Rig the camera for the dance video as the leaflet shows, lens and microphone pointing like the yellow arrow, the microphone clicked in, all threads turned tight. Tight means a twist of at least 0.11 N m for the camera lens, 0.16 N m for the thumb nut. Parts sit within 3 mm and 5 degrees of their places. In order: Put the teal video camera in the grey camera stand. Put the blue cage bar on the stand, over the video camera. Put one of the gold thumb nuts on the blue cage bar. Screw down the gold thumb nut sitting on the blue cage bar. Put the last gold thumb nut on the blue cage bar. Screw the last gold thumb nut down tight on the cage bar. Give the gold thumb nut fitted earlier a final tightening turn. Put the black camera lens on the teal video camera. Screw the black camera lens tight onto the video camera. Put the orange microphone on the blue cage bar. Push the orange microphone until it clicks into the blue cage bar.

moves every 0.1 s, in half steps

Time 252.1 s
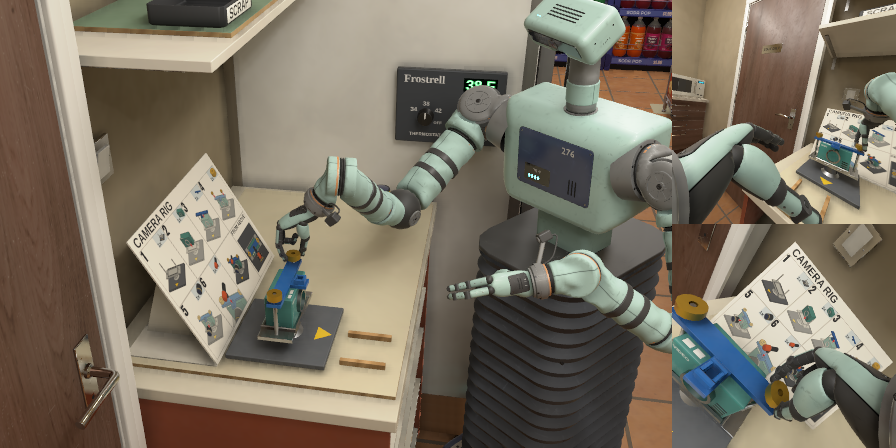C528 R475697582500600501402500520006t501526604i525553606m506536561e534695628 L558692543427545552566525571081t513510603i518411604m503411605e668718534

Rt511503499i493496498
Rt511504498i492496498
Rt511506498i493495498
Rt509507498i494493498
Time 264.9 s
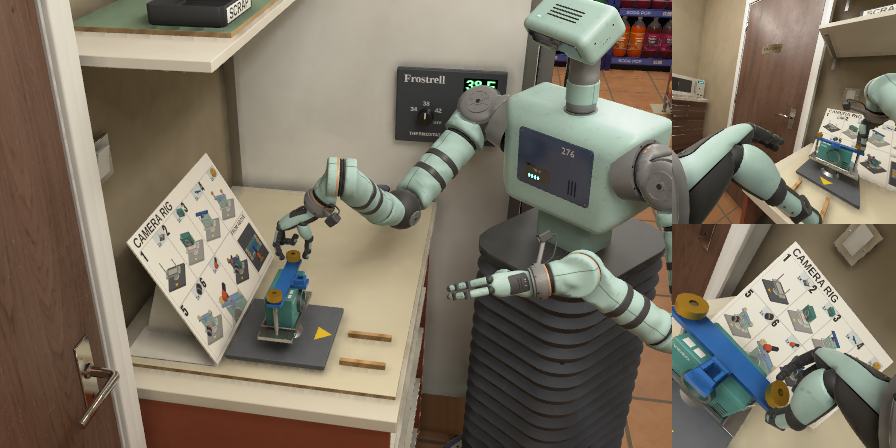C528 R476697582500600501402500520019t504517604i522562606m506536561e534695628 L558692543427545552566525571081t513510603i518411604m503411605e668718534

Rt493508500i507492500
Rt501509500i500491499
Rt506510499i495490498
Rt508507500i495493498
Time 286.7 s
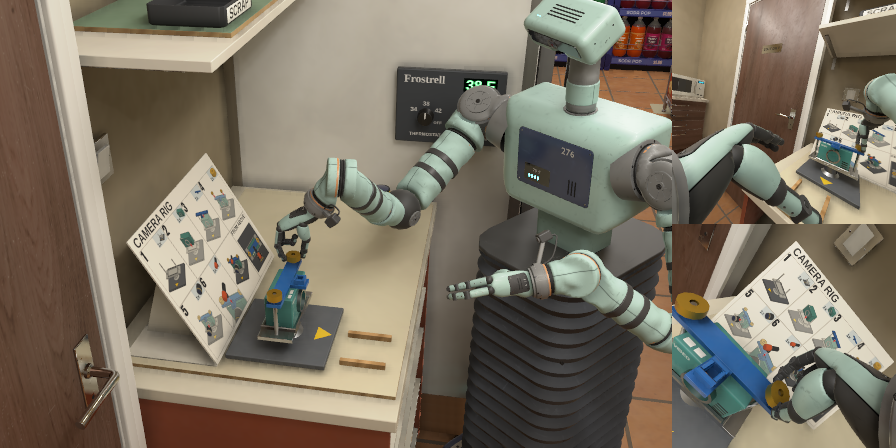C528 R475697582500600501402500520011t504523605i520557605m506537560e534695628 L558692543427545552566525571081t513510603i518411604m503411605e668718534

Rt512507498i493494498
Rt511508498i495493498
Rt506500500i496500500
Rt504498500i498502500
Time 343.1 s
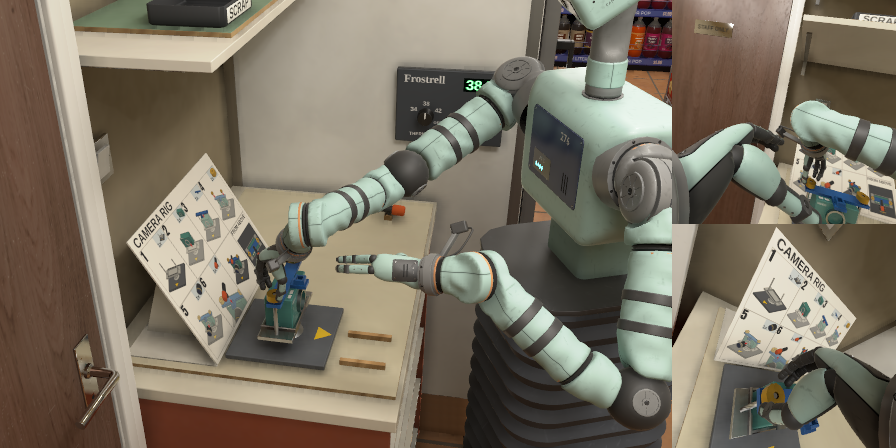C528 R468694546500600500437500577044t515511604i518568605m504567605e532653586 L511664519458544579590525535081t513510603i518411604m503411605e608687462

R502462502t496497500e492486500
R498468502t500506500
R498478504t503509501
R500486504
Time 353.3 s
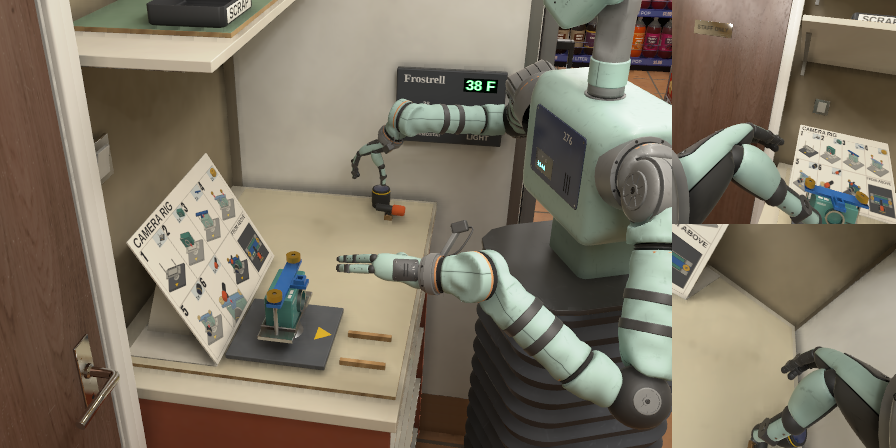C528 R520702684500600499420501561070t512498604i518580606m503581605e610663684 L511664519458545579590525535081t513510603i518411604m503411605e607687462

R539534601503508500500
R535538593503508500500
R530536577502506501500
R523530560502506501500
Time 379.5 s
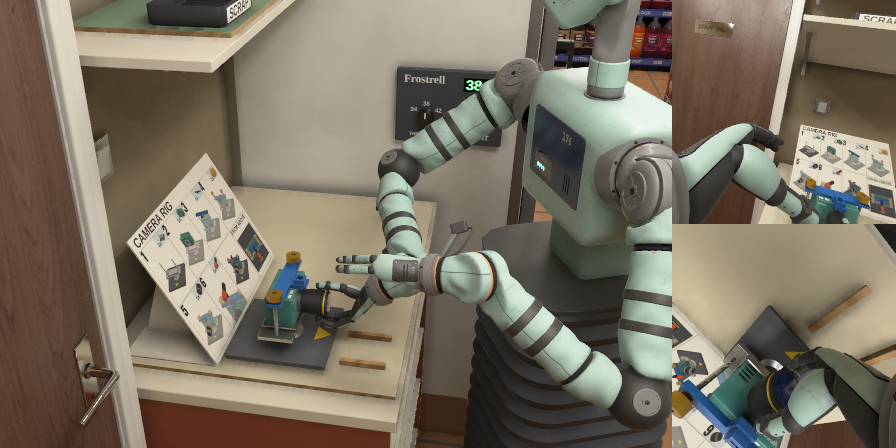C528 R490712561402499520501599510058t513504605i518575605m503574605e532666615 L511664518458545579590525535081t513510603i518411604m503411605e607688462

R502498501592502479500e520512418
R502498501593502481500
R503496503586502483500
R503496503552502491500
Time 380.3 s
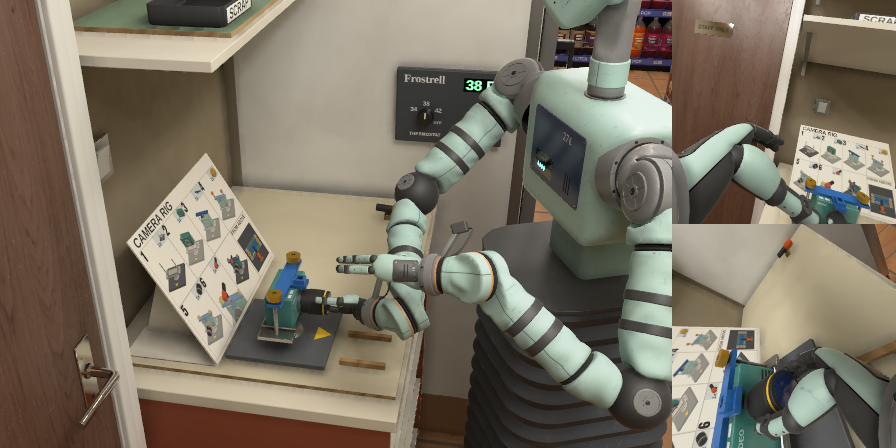C528 R490712561402499521516563576058t513504605i518574605m503574605e539670597 L511664518458545579590525535081t513510603i518411604m503411605e607687462

hold
R502496501497500500500t500505500i500495500m500494500
R502496501494500501500t500510500i500489500m500489500
R503496503494500501500t500511500i500489500m500489500
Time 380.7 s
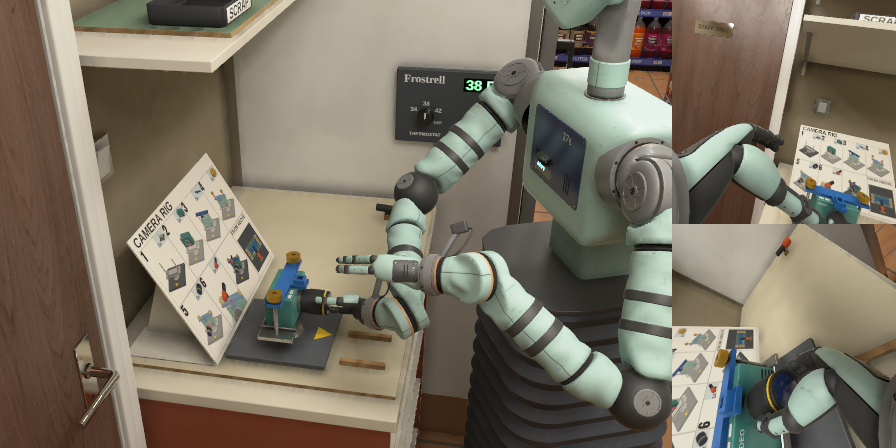C528 R490712561402500521516564575050t513508605i518570605m503570605e539670597 L511664518458544579590525535081t513510603i518411604m503411605e607687462

R502496504487500503500t500503500i499498500m500499500
R500496503456500510500t500507499i499496499m500499499
R502496501424500518500t502516498i499491499m501497499
R502496501410500519500t502520496i500488498m501494498
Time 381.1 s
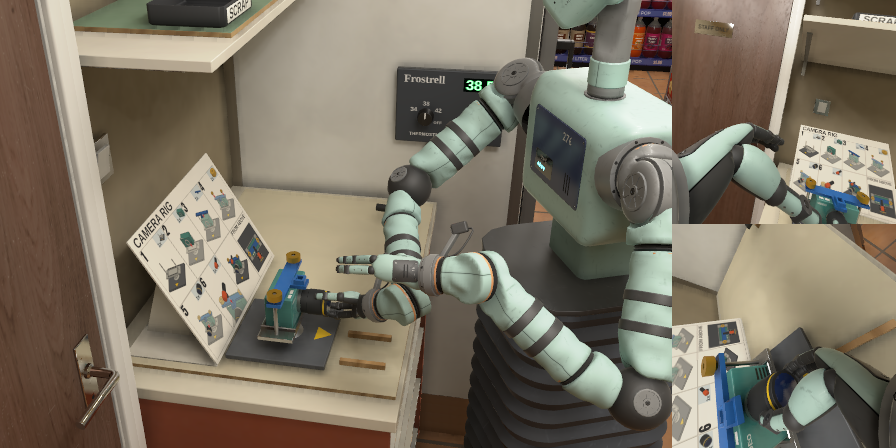C528 R490712561402499521510586550044t512512605i518568605m503568605e535669605 L511664518458544579590525535081t513510603i518411604m503411605e607687462

R500498503407498519500t502518497
R500498503407498519500t502521496i499483497m500489498e480480579
R502496501407500519500
R502496501407500519500
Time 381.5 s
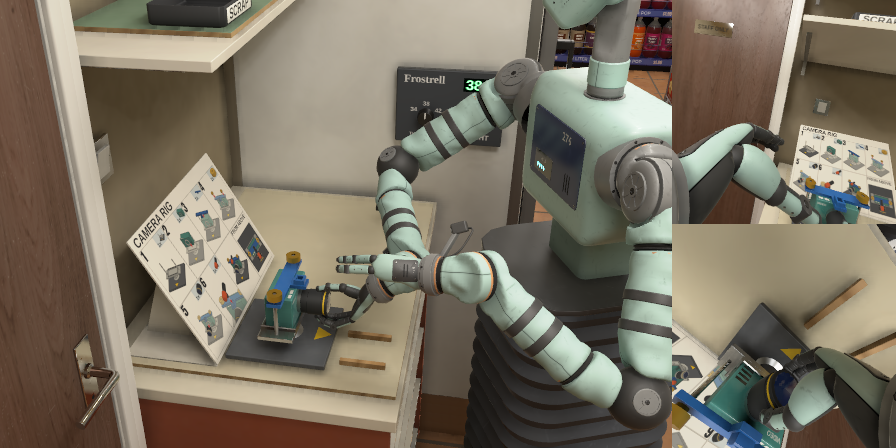C528 R490712561402500521496598481042t513513605i518568605m503568605e531665622 L511664519458544579590525535081t513510603i518411604m503411605e607688462

R502496501407498519500
R502496501408498521500e518508564
R502496501408500521500
R502496501408500521500
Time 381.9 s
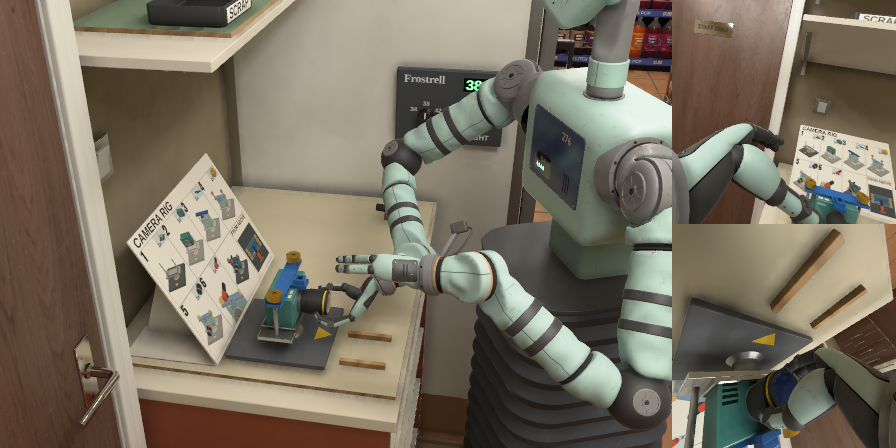C528 R490712561402500521483560422042t515513605i518568605m503567605e536668636 L511664519458545579590525535081t513510603i518411604m503411605e607688462

R502496501414498520500t499521495e537532530
R502496501446498513500
hold
R503496500
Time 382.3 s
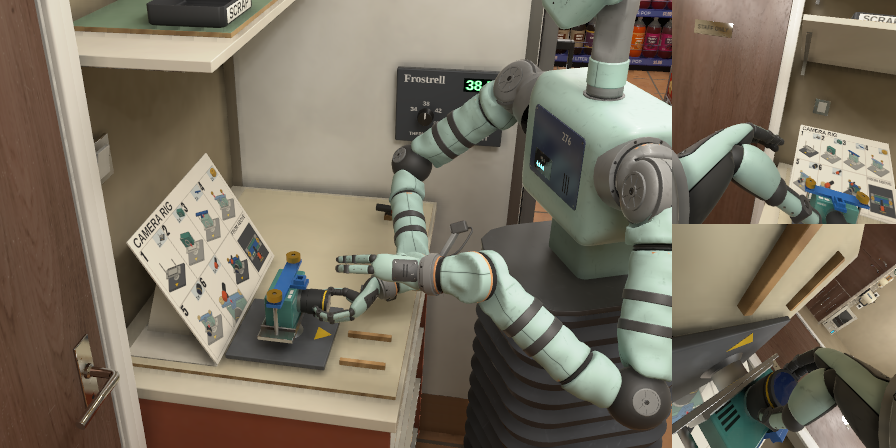C528 R490712561402500520480521404042t515512604i518567605m503567605e541673640 L511664519458545579590525535081t513510603i518411604m503411605e607688462

Rt497521495m501491498
hold
hold
R504494501
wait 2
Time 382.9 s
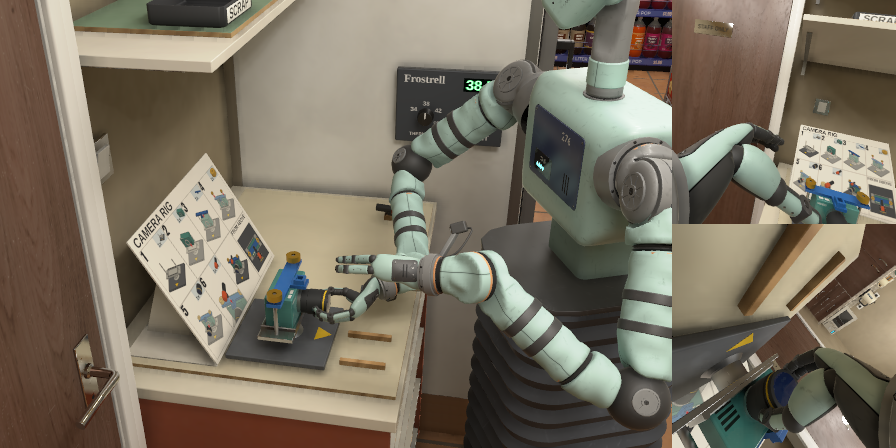C528 R490712561402500520480522404042t514512604i518567605m504567605e541673640 L510664519458545579590525535081t513510603i518411604m503411605e607688462

R504494501502500501500t498511498i500492499m500496499
R504494501504500501500t500501500i500500501m500499500
R503494500507500498500t500499500i500501500m500501500
R503494500515500497500t500498500i499501500m500502500
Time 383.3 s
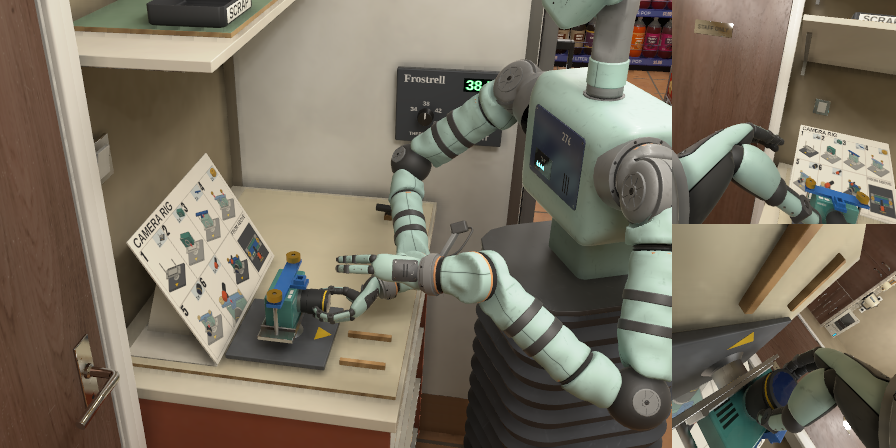C528 R490712561402500520481526405045t515510604i519569606m504568605e541672640 L511664519458545579590525535081t513510603i518411604m503411605e607688462

R502496501546502491500t499498500i499502500m500502500
R502498501577502485500t499498500i500502500m500503500e465468474
R502498501590500481500t499494500i500506500m500507500
R502498501592500479500t499495500i500506500m500505500
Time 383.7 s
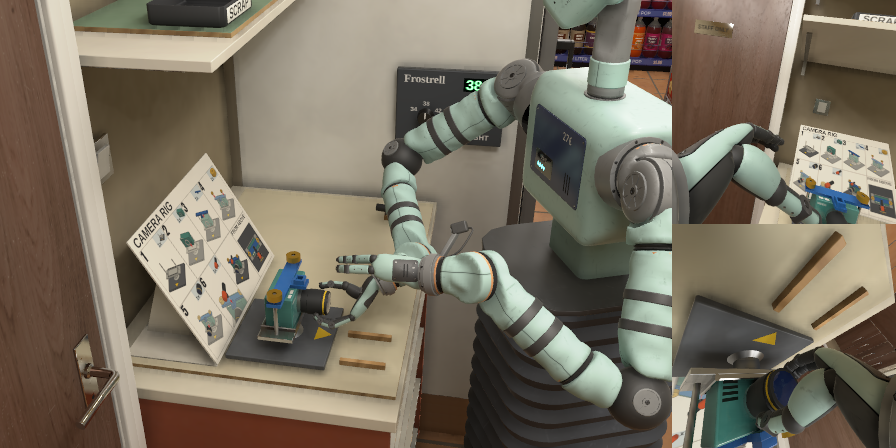C528 R490712561402499520486575436054t514507604i518574606m503573606e535667634 L511664519458545579590525535081t513510603i518411604m503411605e607687462

R502498501592502479500t499496500i500503500m500503500e477486437
R502496501593502481500i500499500
R503496500595502479500t499499500
R503496500593502481500t499500500
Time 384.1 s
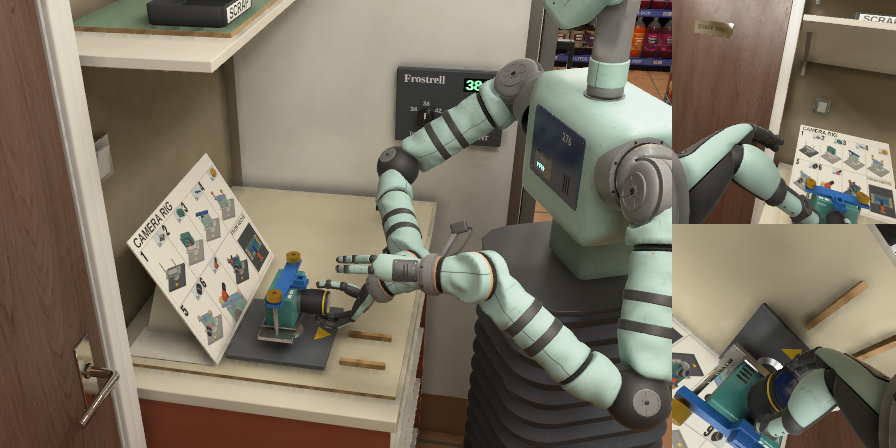C528 R490712561402500520500600501058t513504604i518575606m503574605e531666620 L511664519458545579590525535081t513510603i518411604m503411605e607688462

R502496501593502481500
R502498501593502481500
R503498503592502482500e527514419
R503498503586502483500
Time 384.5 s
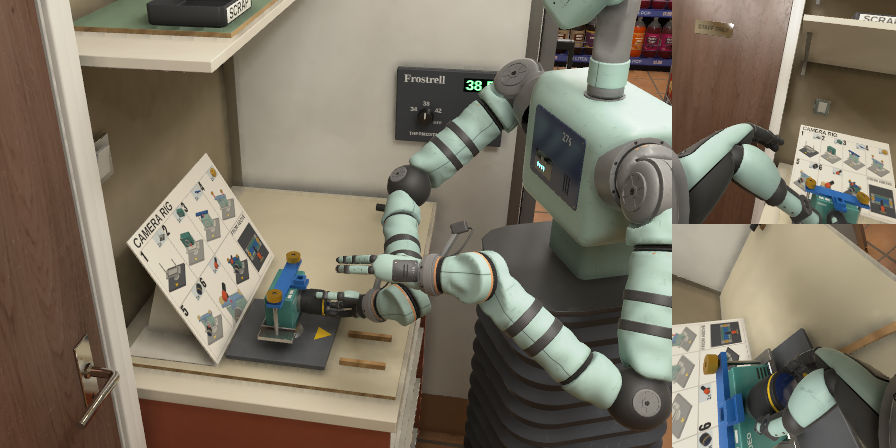C528 R490712561402500520513574566057t513504604i518574606m503574605e536669603 L511664518457545579590525535081t513510603i518411604m503411605e607688462

R504496501553502489500
hold
hold
hold
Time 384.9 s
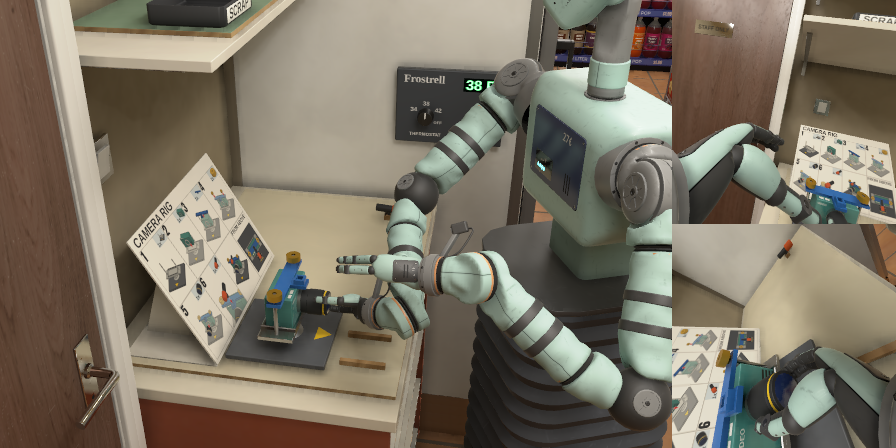C528 R490712561402500521516562576057t513504604i518574606m503574605e539670597 L511664518458544579590525535081t513510603i518411604m503411605e607688462

hold
R500498503
R499498504
hold
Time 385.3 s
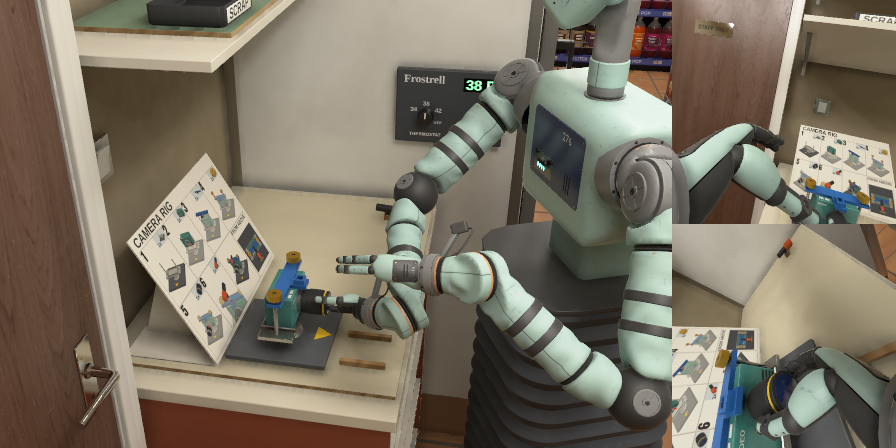C528 R490712561402500521516563576057t513504604i518574606m503574605e539670597 L511664518458544579590525535081t513510603i518411604m503411605e607688462

hold
hold
R502498501499500502500t500506500i500496500m500494500
R502498501496500502500t500512500i500490500m500489500
R502496501493500502500t500511500i500489500m500489500
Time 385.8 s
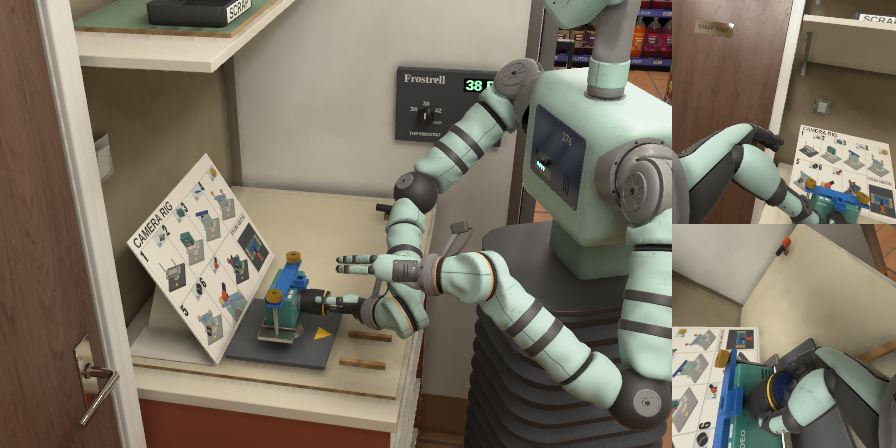C528 R490712561402499521515564575045t513511604i518569606m503569606e539670597 L511664518458544579590525535081t513510603i518411604m503411605e607688462

R502496504485500503500t500503500i499499500m500499500
R500496503454500509500t501509499i499497499m500498499
R502496501425500516500t502518497i499492499m500495498
R502498501410498519500t502521496i500488498m500493498
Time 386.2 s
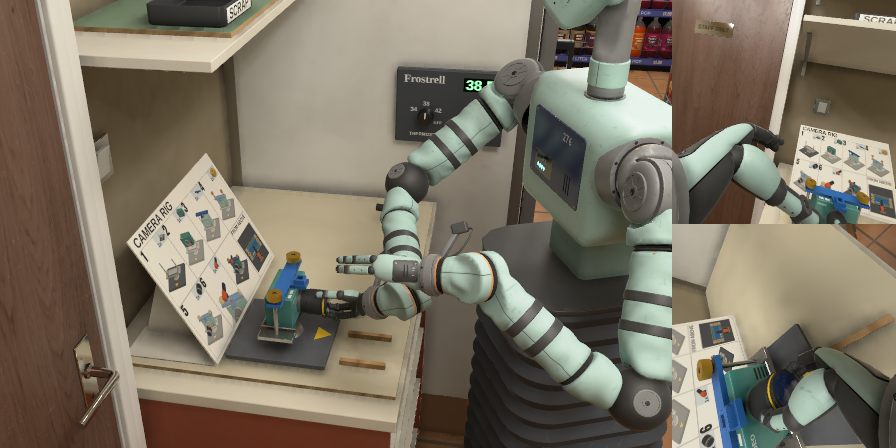C528 R490712561402499521508590542043t513513604i518569605m503569605e535668605 L511664518458544579590525535081t513510603i518411604m503411605e607688462

R500498503407498519500t502522496i500485498m500490498
R503498503407500519500i499485498m500490498
R502498501407500519500
R502496501407500519500t501521495e499490574
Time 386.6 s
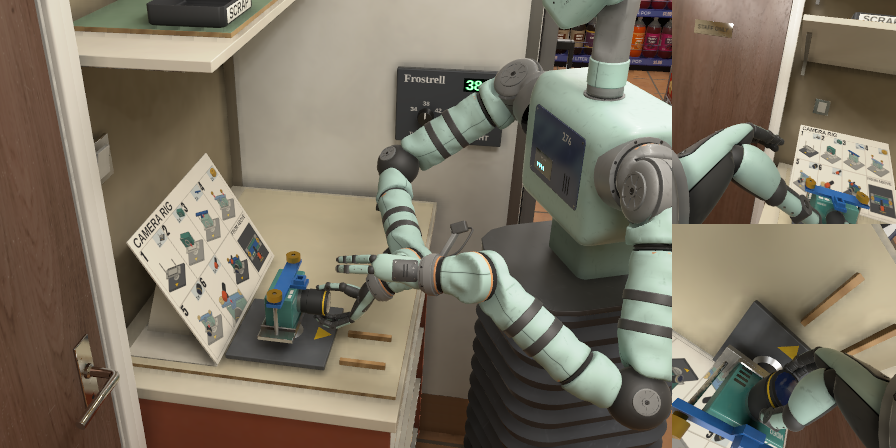C528 R490712561402500521494596472042t514513605i518568605m503568605e532666622 L511664519458545579590525535081t513510603i518411604m503411605e607688462

R502496501407498519500
R502496501408498521500
R502496501408500521500
R501496498408500521500e534528541
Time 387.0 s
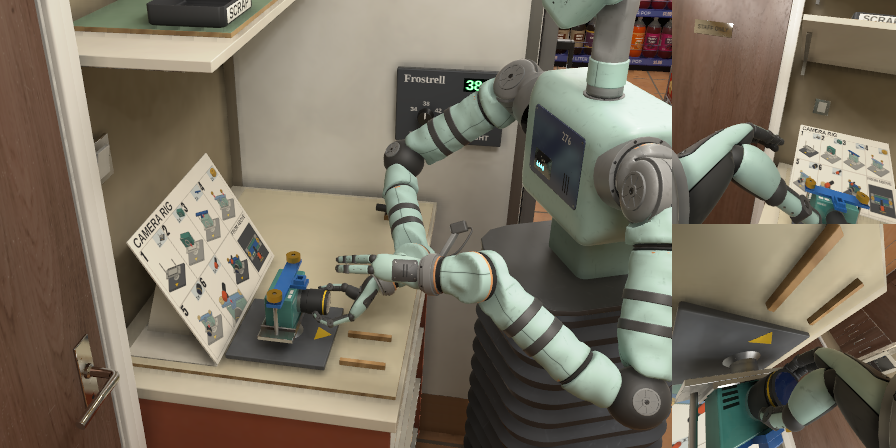C528 R490712561402500521482552417042t515514604i518569605m503568605e536668636 L511664519458545579590525535081t513510603i518411604m503411605e607687462

R503496500414498520500t498521495i499484497m501490498
R503494500446498513500
R503494500
R503494500497500503500
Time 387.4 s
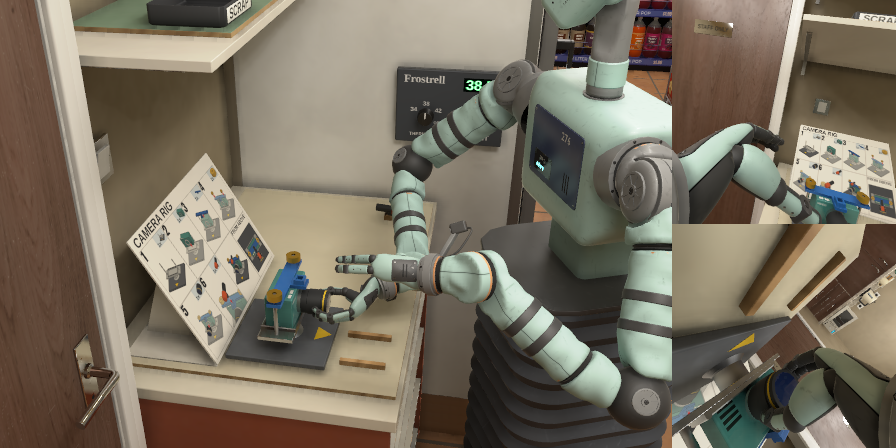C528 R490712561402501520480521404042t512513604i519568605m504568605e542673640 L510664519458545579590525535081t513510603i518411604m503411605e607687462

hold
hold
R503492500502500501500t501516497i499489499m500493499
R503492500504500501500t500506500i500496500m500497500
R503494500506500499500t500499500i500501500m500501500
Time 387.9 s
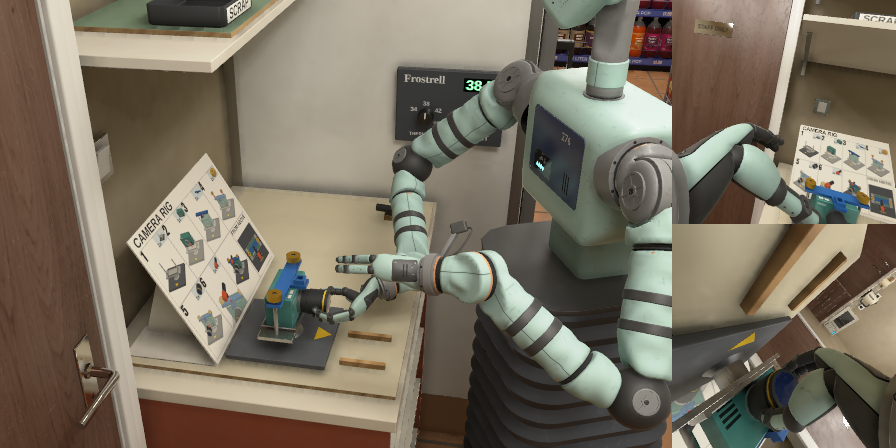C528 R490712561402500520480523405043t513513604i519568605m504568605e541673640 L510664519458545579590525535081t513510603i518411604m503411605e607688462

R503494500514500499500t499499500m500501500
R502494501546500491500t499498500i499502500m500502500e475476487
R502498501575500484500t499498500i499502500m500503500
R502500501589502480500t499493500i500505500m500506500e462470458
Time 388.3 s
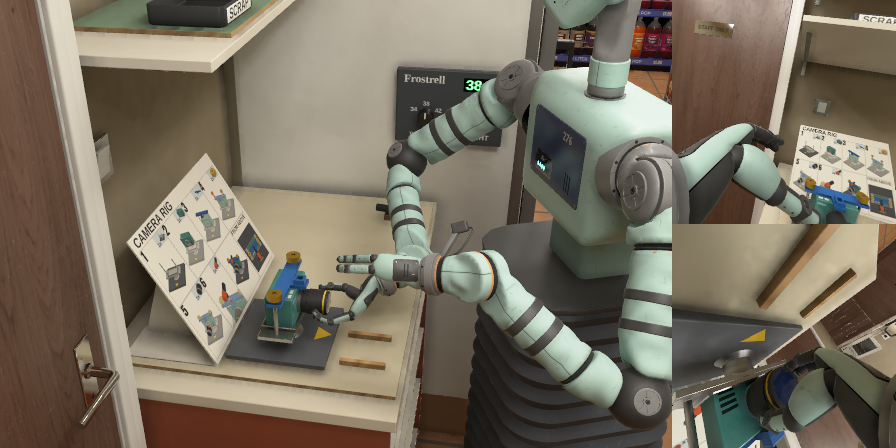C528 R490712561402499520483554418048t513511605i519572605m504571606e537669637 L511664519457545579590525535081t513510603i518411604m503411605e607687462

R502498501593502481500i499505500m500506500
R502498501593500481500t500495500i499503500m500503500
R502496501592502479500i499500500m500500499
R502496501593502481500i500498500m500499500e495500421
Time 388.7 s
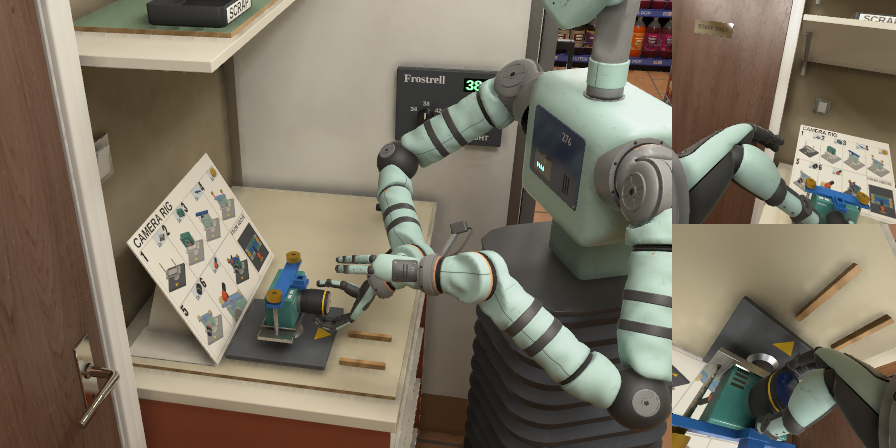C528 R489712561402499520494596474058t512505605i518576605m504575605e532666625 L510664519458545579590525535081t513510603i518411604m503411605e607688462

R503496500593502481500m500499500
R503496500593502481500i500499500
R503498500593502481500
R502498501592502482500
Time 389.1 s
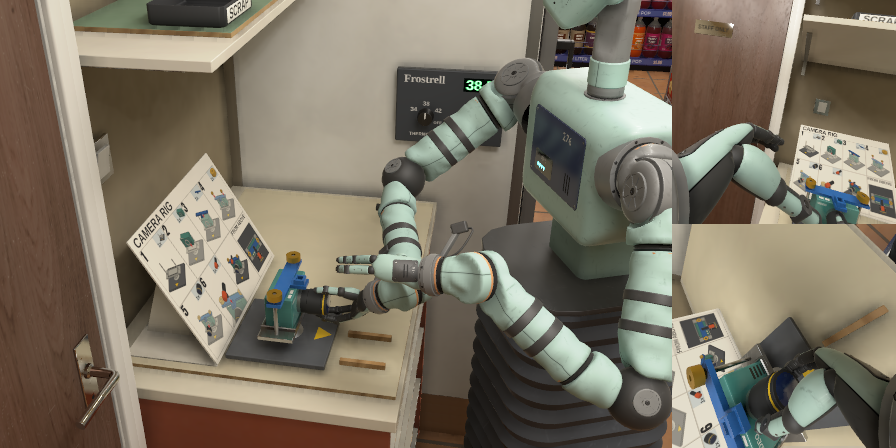C528 R490712561402500520508589544057t513504605i518574605m504574605e534668607 L511664518457545579590525535081t513510603i518411604m503411605e607688462

R503498503586502483500
R503498503553502489500
hold
hold
